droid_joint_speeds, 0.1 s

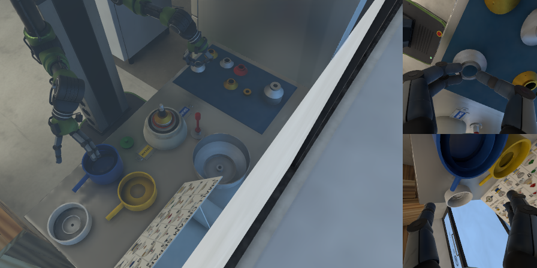R joints 21 -15 127 -37 -100 -46, 396 -435 944, 54 -36 -76, 80 51 32, 126, tips 0 -75 146, 12 74 147, -12 74 147. L joints -3 -19 116 -21 -62 -147, 405 238 833, 1 0 -100, 90 44 1, 22, tips 0 19 129, 12 -20 130, -12 -19 131. Torso joints 677. Base. Camera 1004 -580 1844, -31 44 -85, 81 58 1

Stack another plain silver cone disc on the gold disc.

[0.00, 0.00, 0.00, 0.00, 0.00, 0.00, 0.00, 0.000, 0.000, 0.000, 0.000, 0.000, 0.000, 0.000, 0.000, 0.000, -0.64, 0.27, 0.14, -0.29, -0.63, 0.47, 0.85, 0.000, 0.000, 0.000, 0.000, 0.000, 0.000, 0.000, 0.000, 0.000, 0.000, 0.000, 0.000, 0.00]
